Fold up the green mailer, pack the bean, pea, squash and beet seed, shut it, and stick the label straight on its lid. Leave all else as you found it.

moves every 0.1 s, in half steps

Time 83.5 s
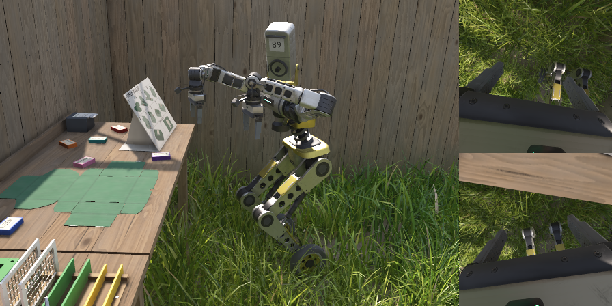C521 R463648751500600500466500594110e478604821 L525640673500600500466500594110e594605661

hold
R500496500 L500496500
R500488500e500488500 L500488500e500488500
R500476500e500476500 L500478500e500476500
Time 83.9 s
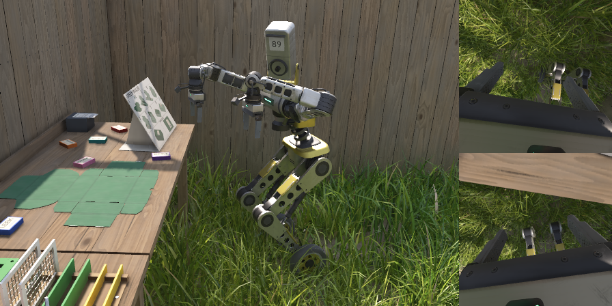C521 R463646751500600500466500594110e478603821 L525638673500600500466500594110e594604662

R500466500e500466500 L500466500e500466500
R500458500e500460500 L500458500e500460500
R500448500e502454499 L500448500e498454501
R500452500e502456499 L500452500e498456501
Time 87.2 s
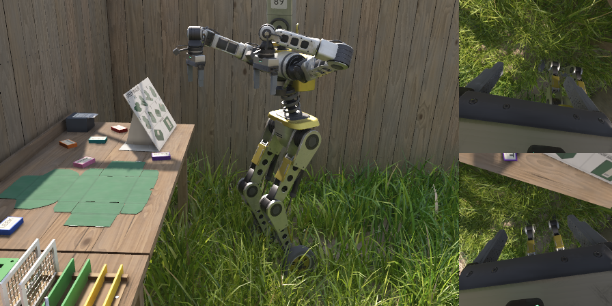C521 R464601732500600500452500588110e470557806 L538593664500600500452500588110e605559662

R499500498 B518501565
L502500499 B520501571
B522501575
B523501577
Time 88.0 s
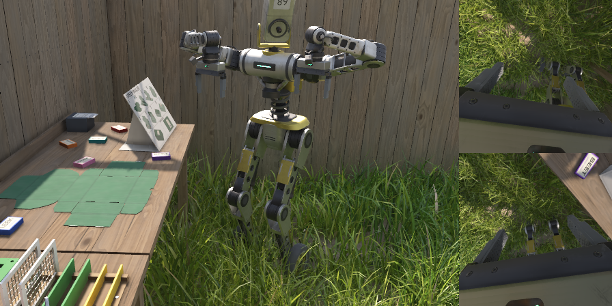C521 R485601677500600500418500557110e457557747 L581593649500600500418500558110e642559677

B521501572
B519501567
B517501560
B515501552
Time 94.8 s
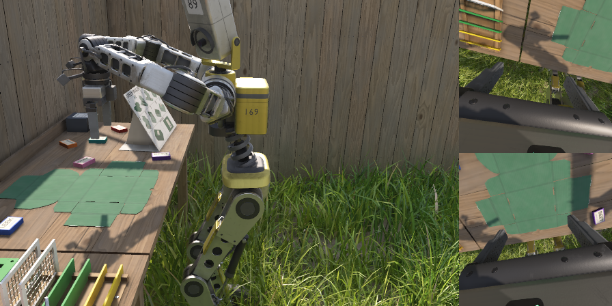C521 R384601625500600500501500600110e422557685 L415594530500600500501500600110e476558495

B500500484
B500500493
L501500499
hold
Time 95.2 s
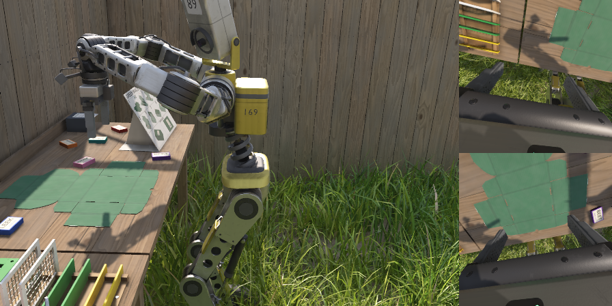C521 R384601627500600500503500600110e424557687 L413594532500600500503500600110e472558495

hold
R500500500
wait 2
E496502
E478513
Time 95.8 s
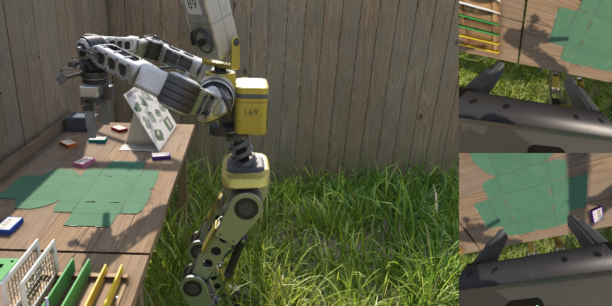C521 R384601627500600500503500600110e424557687 L413594532500600500503500600110e473559495

E448531
E413551
E385567
E368577
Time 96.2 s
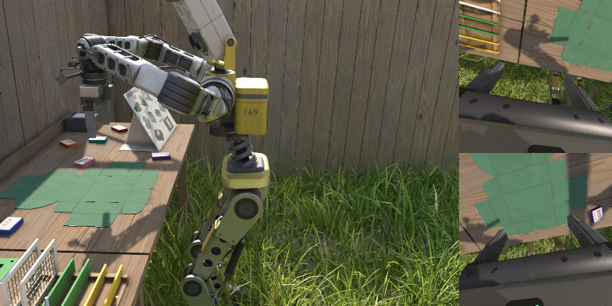C521 R384601627500600500503500600110e424557687 L413594532500600500503500600110e472559495

E366578
E380570
E407554
E443533
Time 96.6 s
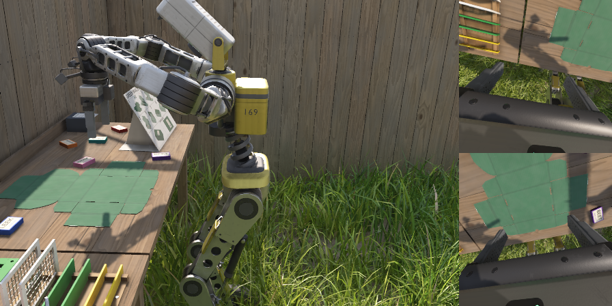C521 R384601627500600500503500600110e424557687 L413594532500600500503500600110e472559495

hold
hold
hold
hold
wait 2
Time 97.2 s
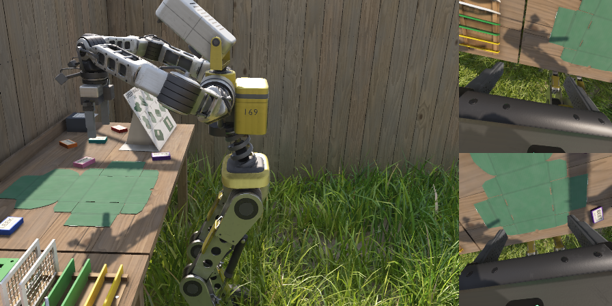C521 R384601627500600500503500600110e424557687 L413594532500600500503500600110e472558495

R493528493500522500496 L506528531500516500497e489514498
R483560487500544500491 L509558563498530502493e477522498
R477582484500558500500 L510574577498538502500e472514503
R476586480500566500495 L510576579500540500497
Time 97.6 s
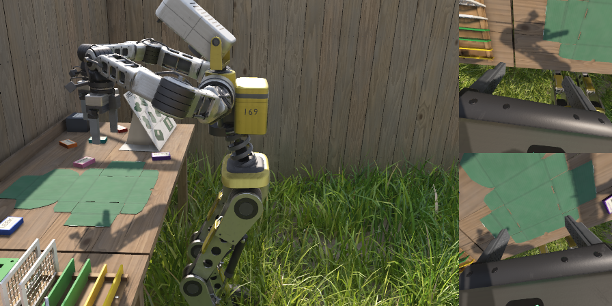C521 R381612625500600500530500595101e422561684 L415604542499600499521501598103e468561495

R476590480500568500500 L513576583500540500500
R476592480500568500495 L513576583500540502496
R476592480500568502500 L513578583500540502500
R474590480500570502495 L513578583500542502497e434482542
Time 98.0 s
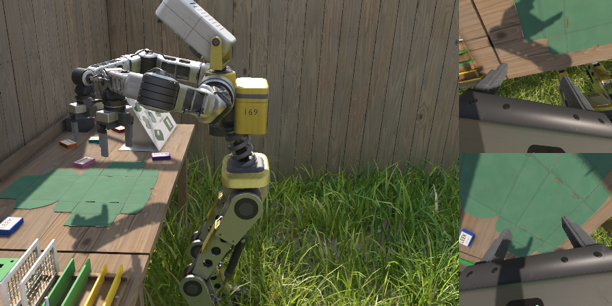C521 R376632621500600501573499568091e419571678 L418620560498600499549502587096e458559501

R474590480498570500500 L511576583500542502500e426482554
R474590480498568500496 L511576583500540502496
R476588480500566502500 L511578583500540502500
R478586482500560502500 L511576583500542502497
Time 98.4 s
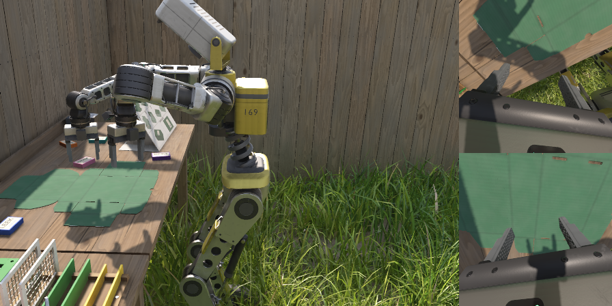C521 R371652616500600500597499523082e419582668 L421637578497600499574503568089e441557514

R483580487500546502500 L511576583498542502500
R490572492500530500500 L511578583498540502496e424524595
R495564497500514500500 L511578583500540502500
R498556498500504502497 L511576581500540502500
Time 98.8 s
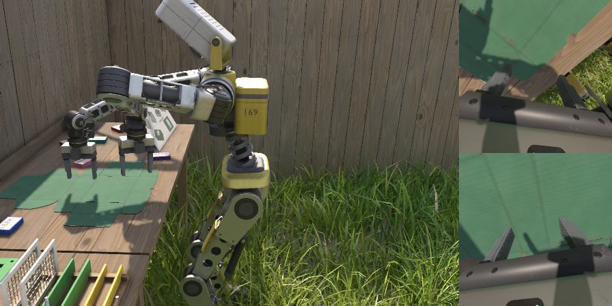C521 R368668614501600500600499498082e421593659 L423654596495600499591505542082e424563534

R498550498500500502497 L509578570500534502500
R500544500 L504578554500526502500
R500534500 L498572533500516502500e481548552
R500524500 L495560517500508502500e489540530
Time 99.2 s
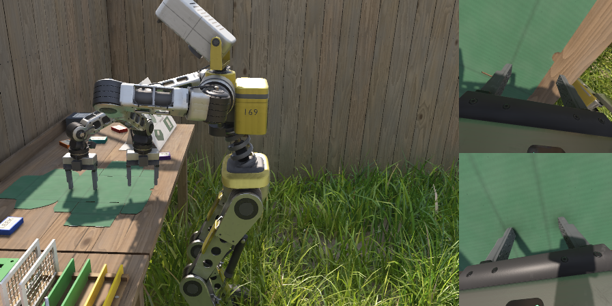C521 R368677614500600500600500498079e423600655 L425670609494600500597505523082e417575550

R500514500 L497536505e496524511
Le499504506
hold
hold
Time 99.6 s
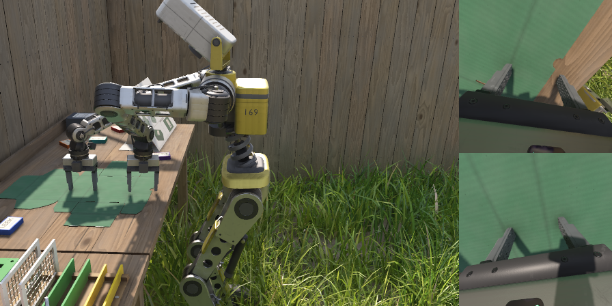C521 R368678614500600500600500498079e423600654 L424675609494600500597506522082e416577552

R500510500500500500500
hold
hold
L496500499
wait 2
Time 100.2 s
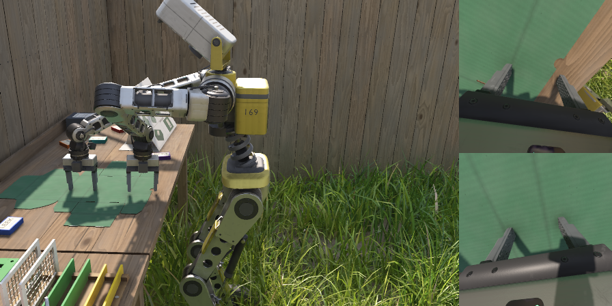C521 R368678614500600500600500498079e424600654 L424675609494600500597506522082e416577552

hold
R500516500 L498510498
R500522500 L495516497
R500526500 L493516497
R500530500 L490510500
